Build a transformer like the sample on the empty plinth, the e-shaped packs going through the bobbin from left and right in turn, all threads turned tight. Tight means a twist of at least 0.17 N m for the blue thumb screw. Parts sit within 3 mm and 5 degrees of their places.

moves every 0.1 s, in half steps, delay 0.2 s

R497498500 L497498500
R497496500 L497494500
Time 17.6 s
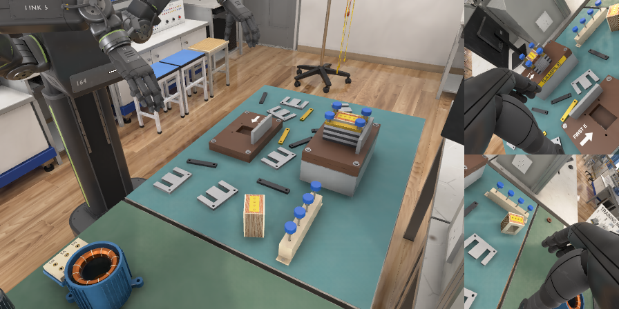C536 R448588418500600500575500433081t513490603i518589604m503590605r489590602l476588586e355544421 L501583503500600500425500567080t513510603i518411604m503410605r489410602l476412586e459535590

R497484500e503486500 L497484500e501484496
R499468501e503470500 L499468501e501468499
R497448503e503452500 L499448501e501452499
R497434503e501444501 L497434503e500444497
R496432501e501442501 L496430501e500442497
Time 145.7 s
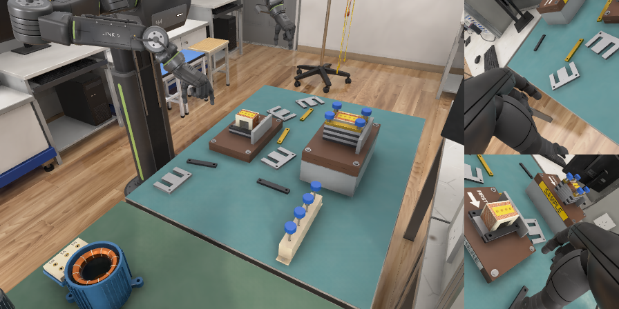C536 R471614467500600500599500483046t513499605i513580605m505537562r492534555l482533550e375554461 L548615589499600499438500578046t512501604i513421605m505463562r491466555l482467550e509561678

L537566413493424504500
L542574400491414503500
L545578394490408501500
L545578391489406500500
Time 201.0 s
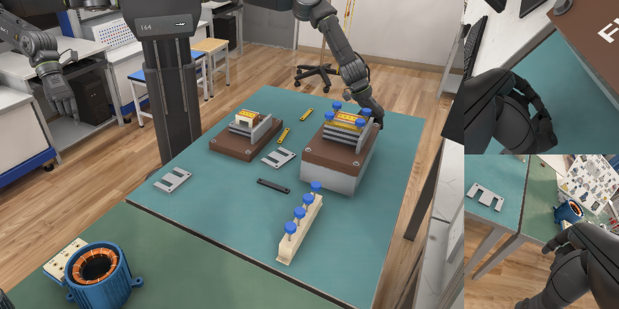C536 R386615449500600500557500418047t512499604i513579605m505536562r491533556l482533549e315554514 L604652481491599505411490544005t515474591i516450592m505463554r492466549l482467544e559565547

L398410502501542501500
L408422501501538501500i504518487r500499499l500499499
L422436501501532501500
L431454501501528501500
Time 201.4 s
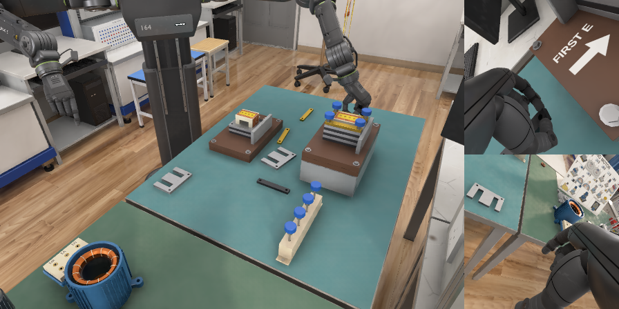C536 R386615449500600500557500418047t512499604i513579605m505536562r491533556l482533549e315554514 L589639481493600507422490561005t515474591i516450592m505462553r491465548l482466543e563557559

L431468501503528500500
L421480502503534500500
L405490501501540499500
L387496502501548499500
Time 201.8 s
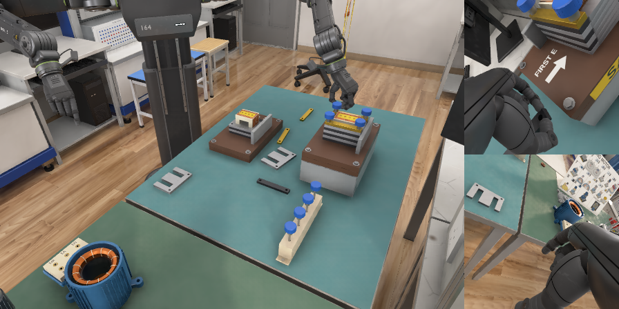C536 R386615449500600500557500418047t512499604i513579605m505536562r491533556l482533549e315554514 L578631481494599509433490574005t515474591i515450592m505462553r491464547l482465543e563556565

L367500502501554499500
L356502502501560499500e501496487
L347502502501564499500
L344504502500566500500
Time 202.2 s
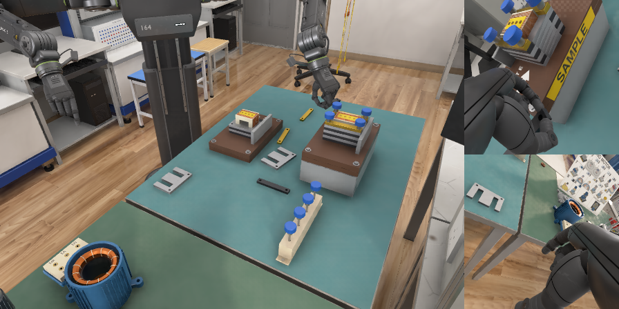C536 R386615449500600500557500418047t512499604i513579605m505536562r491533556l482533549e315554514 L562630481498599510452490587005t515474591i515450592m505462553r491464547l482465543e564556567

L343504503500566500500
L343504503500566500500
L343502503501564499500e492496432
L343502503501564499500e486492418
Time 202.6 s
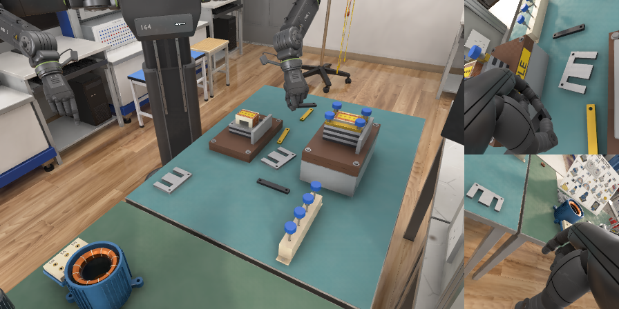C536 R386615449500600500557500418047t512499604i513579605m505536562r491533556l482533549e315554514 L538630481503599510485490598005t515474591i515450592m505462553r491464547l482465543e563555563

L346504503501564499500e481492409
L354504503500562500500e475496409
L368506503500556500500e472498412
L392508505500546500500
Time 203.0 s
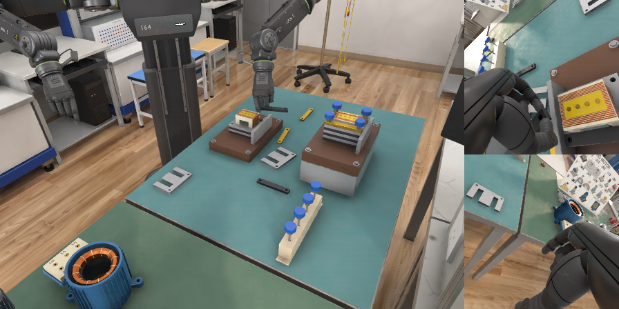C536 R386615449500600500557500418047t512499604i513579605m505536562r491533556l482533549e315554514 L514631481508599509519489598005t515474591i515450592m505462553r491464547l482465543e561555552

L419512504500536500500
L446518505500526500500
L470526504500516500500
L486532506500510500500
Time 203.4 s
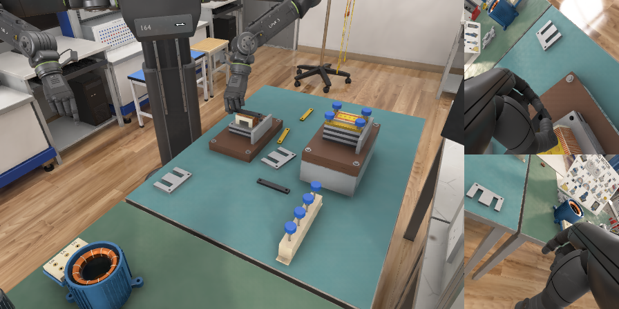C536 R386615449500600500557500418047t512499604i513579605m505536562r491533556l482533549e315554514 L495632482511599507545489589005t515474591i515450592m505462553r491464547l482465543e557555539

L499534504499506501500
L503528506
hold
hold
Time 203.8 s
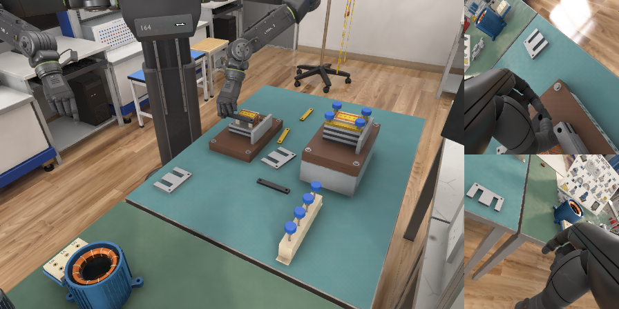C536 R386615449500600500557500418047t512499604i513579605m505536562r491533556l482533549e315554514 L492637482511599506552489585005t515474591i515450592m505462553r491464547l482465543e556557536

hold
hold
hold
hold
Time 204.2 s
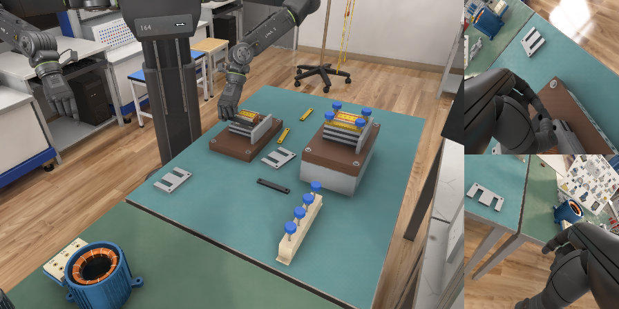C536 R386615449500600500557500418047t512499604i513579605m505536562r491533556l482533549e315554514 L492639482511599506552490585005t515474591i515450592m505462553r491464547l482465543e556559536

L501498501
hold
L501500501
L501500501
hold
Lt501482490i505518486
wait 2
L503508503499500499500
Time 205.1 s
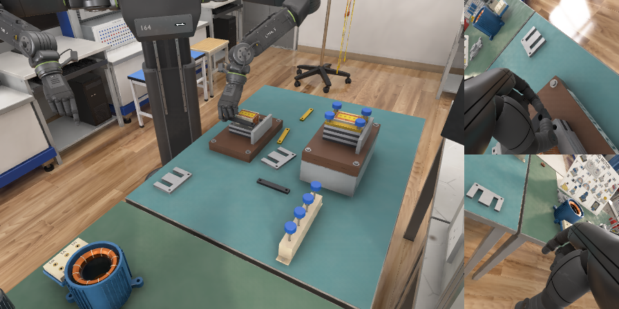C536 R386615449500600500557500418047t512499604i513579605m505536562r491533556l482533549e315554514 L492639482511599506552490585005t515474591i515450592m505462553r491464547l482465543e556559537

L506516503
L506520503
L507518504499498499500
L506514506499496499500
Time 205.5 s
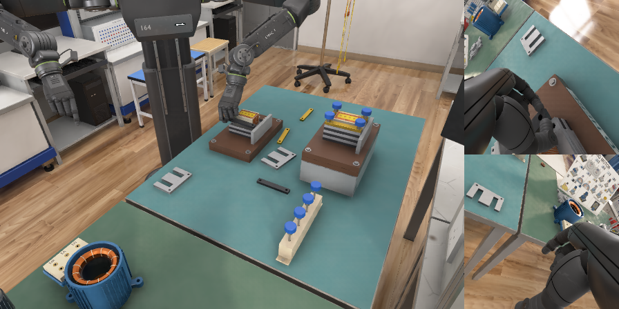C536 R386615449500600500557500418047t512499604i513579605m505536562r491533556l482533549e315554514 L493641482511599505552490585005t515474591i515450592m505462553r491464547l482465543e556559537

L504508504499492499500
L504504504500492500500
L504502504500492500500
L504502504500492500500
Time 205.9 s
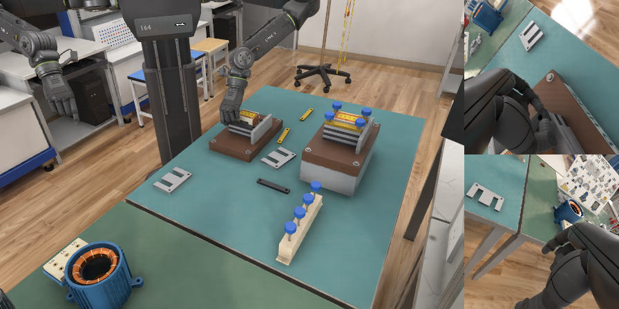C536 R386615449500600500557500418047t512499604i513579605m505536562r491533556l482533549e315554514 L494643483512599505550490586005t514474591i515450592m505462553r491464547l482465543e556561537

L506504503500492500500
L506504503
L507506501
L507504501
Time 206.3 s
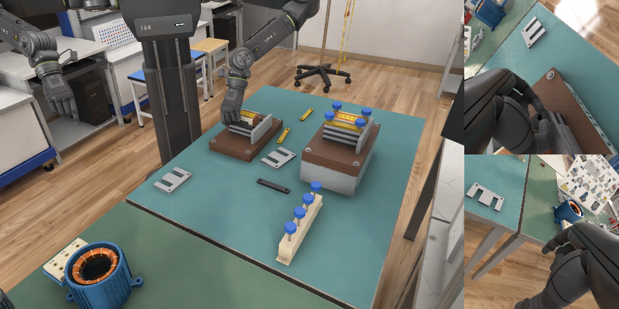C536 R386615449500600500557500418047t512499604i513579605m505536562r491533556l482533549e315554514 L494644483511599506547490588005t513474591i515450592m505462553r491464547l482465543e556562537

hold
hold
hold
L501500501
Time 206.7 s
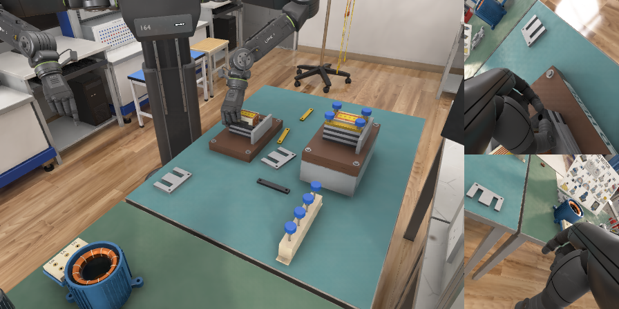C536 R386615449500600500557500418047t512499604i513579605m505536562r491533556l482533549e315554514 L494644483511599506546490588005t514474591i515450592m505462553r491464547l482465543e556563538

hold
hold
hold
L501498501
hold
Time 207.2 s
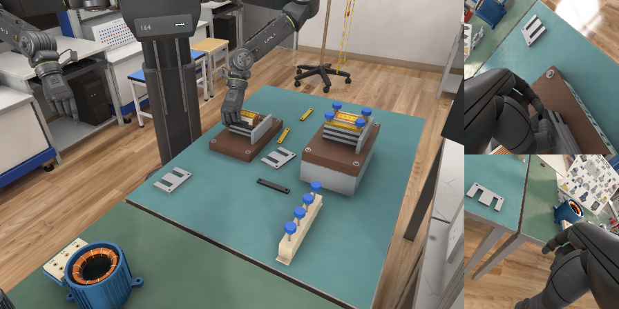C536 R386615449500600500557500418047t512499604i513579605m505536562r491533556l482533549e315554514 L494644483511599506546490588005t514474590i515450592m505462553r491464547l482465543e556563538

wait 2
Lt503483491i504518487
L503500503t501491496i502510494
L504502501t500500499i500501500
L507502501t500501500i500499500
Lt500502500i500498500
L504500501t500502500i500497500
Lt499504500i499496500
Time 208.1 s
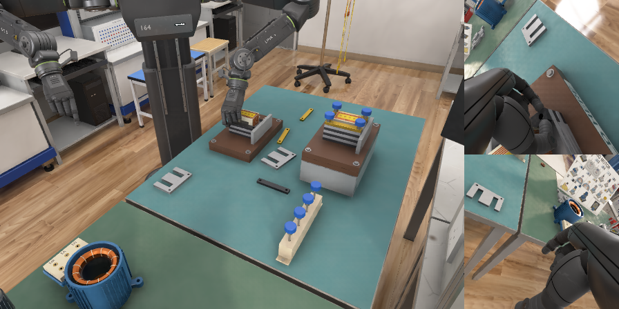C536 R386615449500600500557500418047t512499604i513579605m505536562r491533556l482533549e315554514 L495644483511599506546490588007t514475591i515449592m505462553r491464547l482465543e556563538

Lt500504500i499494500m500501504r500502502l500501501
Lt500502500i499496500m500500505r500502505l500502504
Lm500500505r500502505l500501503
Lt501500500m500500505r500500503l501501505
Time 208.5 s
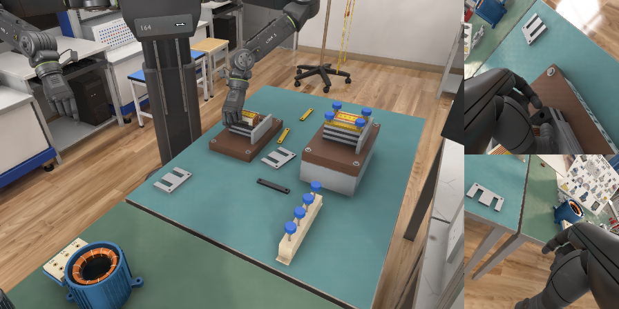C536 R386615449500600500557500418047t512499604i513579605m505536562r491533556l482533549e315554514 L495645483511599506546490588013t513479590i514444592m505462554r491465547l482465543e556563538

Lm500501504r500500502
Lm500501503r500500502l501501503
hold
Lm500500501r500500502l500500501
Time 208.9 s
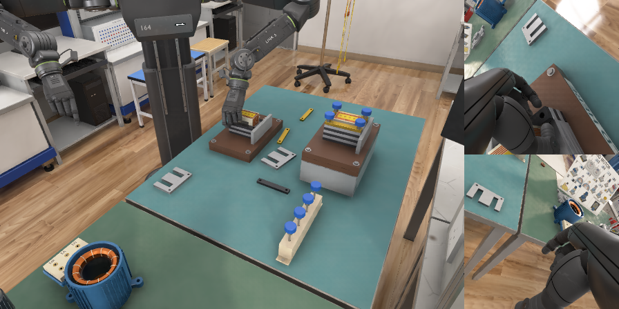C536 R386615449500600500557500418047t512499604i513579605m505536562r491533556l482533549e315554514 L495645483511599506546490588014t514479590i514442592m505463561r492466553l482467549e556563538

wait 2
L499494501
L499488501
L497480503
L496474504500502500500
L493464504500506500500
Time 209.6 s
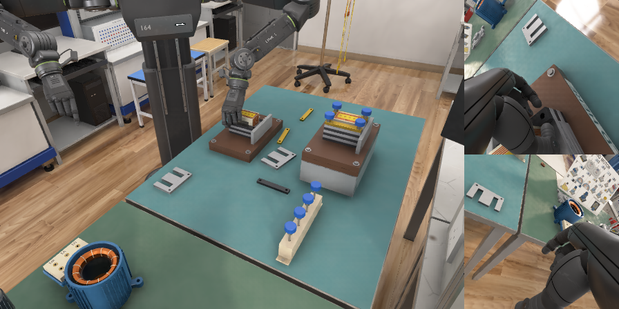C536 R386615449500600500557500418047t512499604i513579605m505536562r491533556l482533549e315554514 L495644483511599506546490588014t514479590i514442592m505463562r492466555l482467550e556562538

L491454503500510500500
L491452503500512500500
L491458503500512500500
L494472503
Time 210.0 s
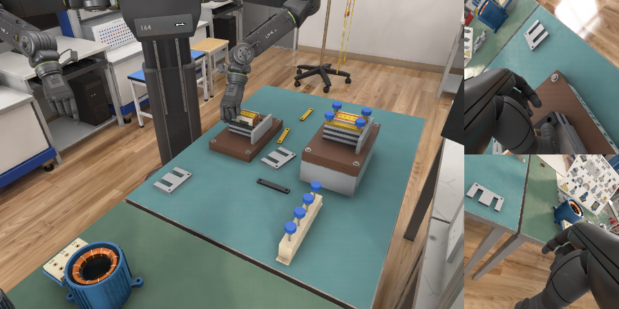C536 R386615449500600500557500418047t512499604i513579605m505536562r491533556l482533549e315554514 L494639483512599506548489587014t514479590i514442592m505463562r492466555l482467550e557560539

hold
hold
hold
hold
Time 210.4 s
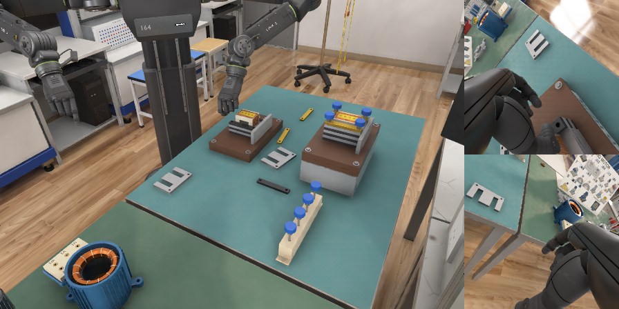C536 R386615449500600500557500418047t512499604i513579605m505536562r491533556l482533549e315554514 L493634483512599505552489585014t514479590i514442592m505463562r492466555l482467550e557557539

hold
Lt500502504i499496505
Lt500511511i498486512
Lt501523513i498475512
Lt501527508i500475505
Lt499519502i501487500
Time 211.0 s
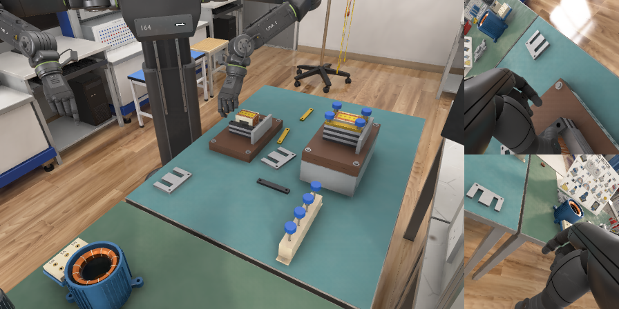C536 R386615449500600500557500418047t512499604i513579605m505536562r491533556l482533549e315554514 L493634483512599505552489585026t514486598i512432602m505463562r492466555l482467550e557557539

Lt498509500i501494499
Lt498504499
hold
Lt499498500
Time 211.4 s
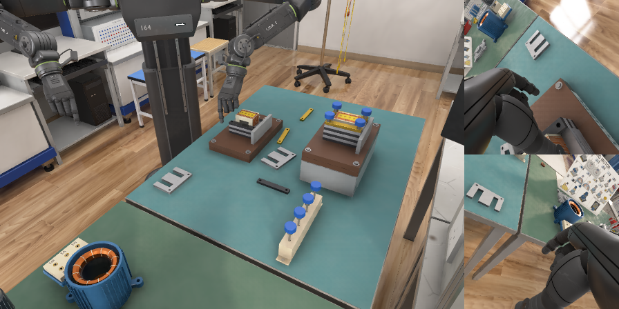C536 R386615449500600500557500418047t512499604i513579605m505536562r491533556l482533549e315554514 L493634483512599505552489585059t513510604i513412604m505463562r492466555l482467550e557557539

L494498494t500493501i500504501
L487498484500502503500
L469500460500502506500i500504501
L450504435501502510500t500498501i500506501e461496426
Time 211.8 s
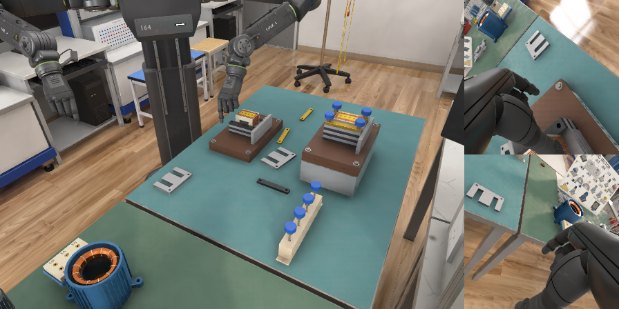C536 R386615449500600500557500418047t512499604i513579605m505536562r491533556l482533549e315554514 L493634483512599505552489585056t513507604i513414605m505463562r492466555l482467550e557557539

L428514408501502513500
L413526386503502517500t500502500i500503500
L403536374501502518500t500494501i500509501m500500499
L399542366501502521500t500501499i500500499m500500501
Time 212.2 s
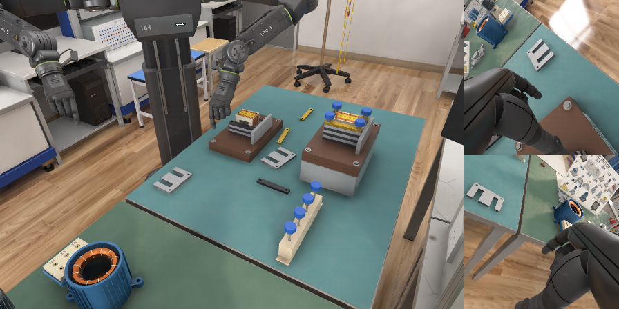C536 R386615449500600500557500418047t512499604i513579605m505536562r491533556l482533549e315554514 L486634475508600506554491584049t513503605i513420606m505463562r492466555l482467550e552557529

L396544366498502521500t500498500i500502500m500500501
L398544368498502521500t500486501i500513500m500500499r500500499l500500499
L407542381498502518500t500499500i500497500m500500499r500500501l501500500
L421540398498500516500t500502499m499500500r500500501
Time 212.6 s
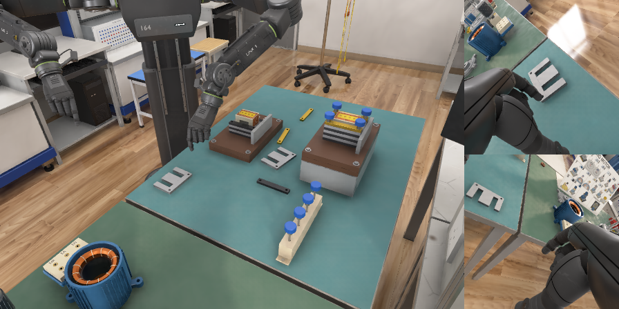C536 R386615449500600500557500418047t512499604i513579605m505536562r491533556l482533549e315554514 L468642452497600509556495583045t513501605i513424606m505463563r492466555l482467550e536562512

L444538426499500513500m500500501l500500501
L466536455i500497499e438548483
L485528476
hold
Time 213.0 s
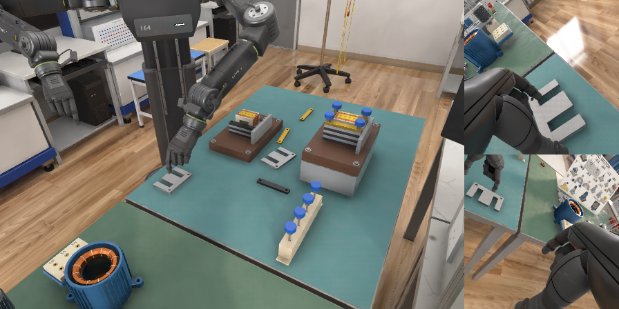C536 R386615449500600500557500418047t512499604i513579605m505536562r491533556l482533549e315554514 L456648436489599510557498582045t513500605i513420606m505463562r492466556l482467550e519571502

hold
hold
hold
L500500503
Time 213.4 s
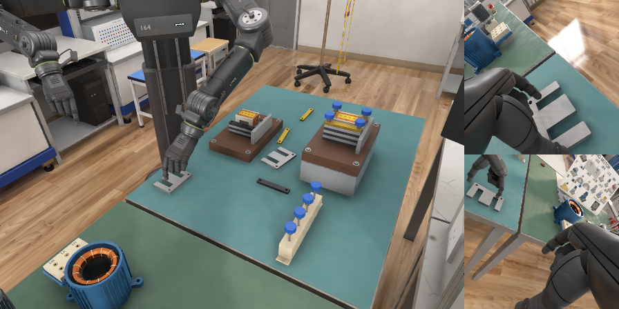C536 R386615449500600500557500418047t512499604i513579605m505536562r491533556l482533549e315554514 L454651434487599509557500582046t513501605i513420605m505463563r492466556l482467550e514575501

L500506503499500501500
L500512503
L503520503
L503526503
L503526503
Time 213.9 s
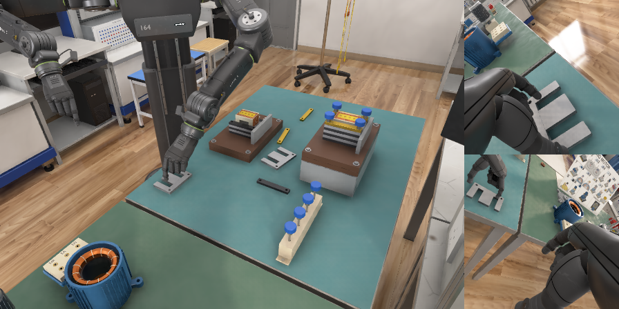C536 R386615449500600500557500418047t512499604i513579605m505536562r491533556l482533549e315554514 L454652434487599509557500582046t513501605i513420605m505463563r492466556l482467550e514575502

L500524503
L500516503
hold
hold
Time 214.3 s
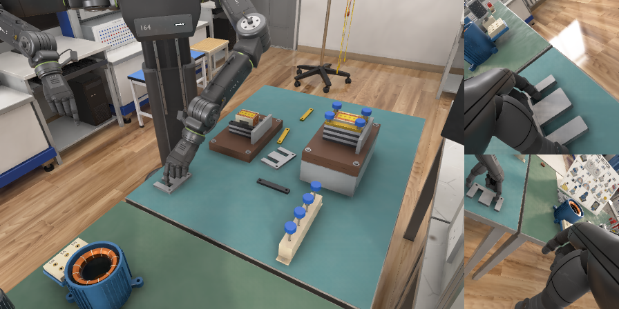C536 R386615449500600500557500418047t512499604i513579605m505536562r491533556l482533549e315554514 L454656434487599509557500582046t513501605i513420605m505463563r492466556l482467550e513579502

hold
Lt500497500i500504500
Lt500494500i500506500
Li500506500
Lt500493500i500507500
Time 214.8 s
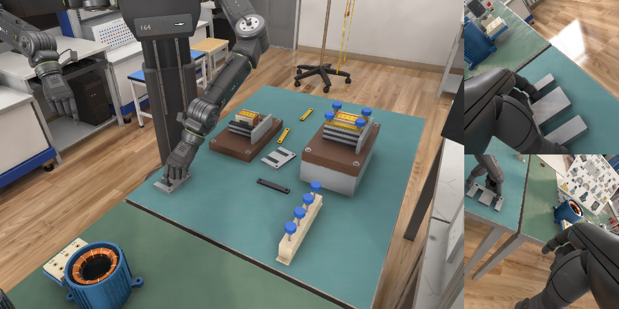C536 R386615449500600500557500418047t512499604i513579605m505536562r491533556l482533549e315554514 L454657433487599509557500582046t513501604i513421605m505463563r492466556l482467550e512579502

Li500502500
Lt500493500
Lt500485501i501514500m500500499r500500499l500500499
Lt501471498i502528496m500500497r500500497l501500498
Lt503460493i504538491
Lt502460493m500500497l501500498
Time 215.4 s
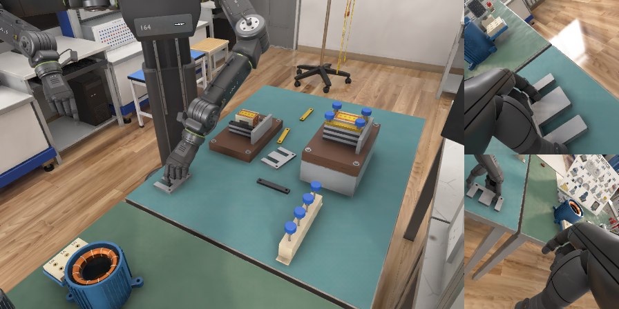C536 R386615449500600500557500418047t512499604i513579605m505536562r491533556l482533549e315554514 L454657434487599509557500582041t513499604i513427605m505463562r492466555l482467550e512579502

L501502504t502459492i503537490m500500497r500500498l501500498
L501498504t502460492r500500498
L501490504t503460492m500500497r500500498l500500498
L501480504
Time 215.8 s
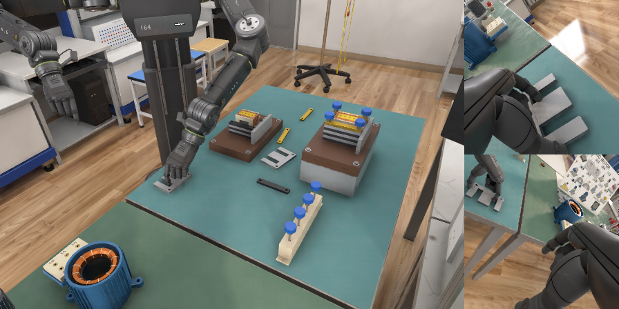C536 R386615449500600500557500418047t512499604i513579605m505536562r491533556l482533549e315554514 L454657434487599509557500582039t512498604i511428605m505463558r492467552l483467547e512579502

L501468504499498501500i506537491m500500498r500500498l500500498
L504456507499494501500t501460492m500500498r500500498
L510446513499490501500e525446495
L521430521500480500500e540424497
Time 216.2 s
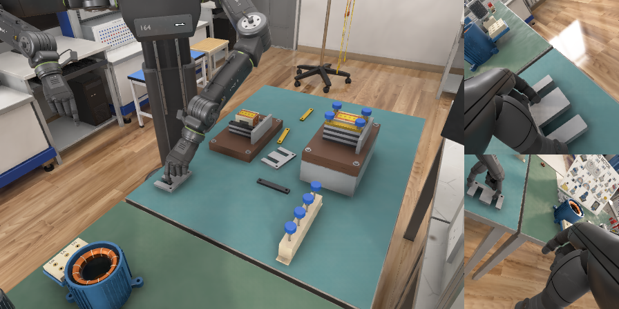C536 R386615449500600500557500418047t512499604i513579605m505536562r491533556l482533549e315554514 L454654434487599509556500583039t514497605i510428605m505463555r492467550l482467545e513578502

L530418530500470500500m500499498r500499499l500499499
L535412536500466500500
L534414537500464500500
L528430531500472500500
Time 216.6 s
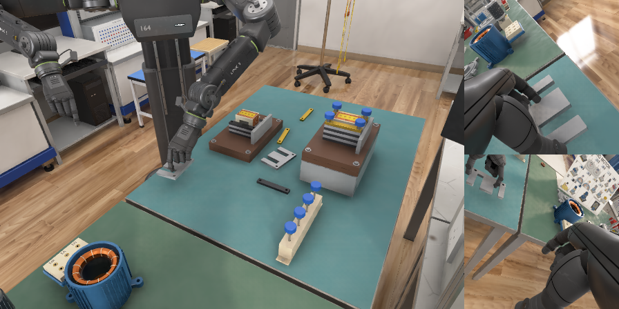C536 R386615449500600500557500418047t512499604i513579605m505536562r491533556l482533549e315554514 L457644436486599507547500588039t513497605i510427605m505463553r492466549l482467544e519567502

L520448523500478500500t501461492i506538490r500499499l500499499
L513468513
hold
hold
